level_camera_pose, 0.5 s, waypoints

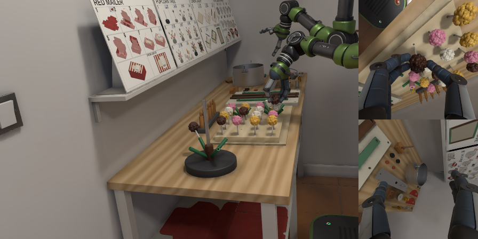R 486 199 1961, -44 52 73, -27 -86 44, 126, tips 0 -75 146, 12 74 147, -12 74 147. L 349 365 1349, -20 98 7, -88 -15 -44, 31, tips 0 25 145, 12 -23 146, -12 -23 147. Base. Camera 507, -4 29 96, 99 12 0
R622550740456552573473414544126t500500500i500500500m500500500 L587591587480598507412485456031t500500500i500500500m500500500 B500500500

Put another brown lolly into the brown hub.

L575574579462592501419467451016t500491498i500506498m500508498
